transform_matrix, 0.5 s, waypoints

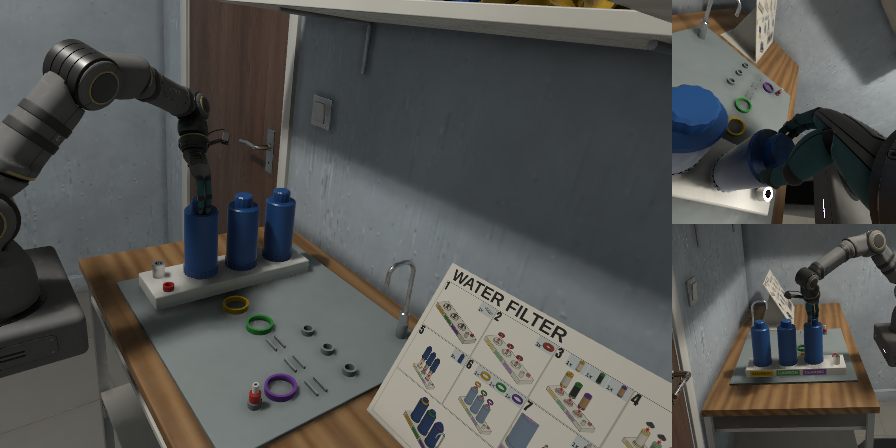R 454 93 223, 0 0 -100, -30 -96 0, 53, tips 13 7 105, 20 72 106, 5 72 105. Base. Camera 66 -805 608, 61 69 -39, 78 -62 12
matrix: 0.955 -0.295 -0.001 0.454 -0.295 -0.955 -0.001 0.093 -0.001 0.001 -1.000 0.223; gripper: 0.053; thumb: 0.013 0.007 0.105; index: 0.020 0.072 0.106; middle: 0.005 0.072 0.105
base: 0.000 0.000 0.000

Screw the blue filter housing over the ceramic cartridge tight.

matrix: 0.734 0.679 -0.002 0.454 0.679 -0.734 0.000 0.094 -0.001 -0.001 -1.000 0.224; middle: 0.005 0.073 0.105
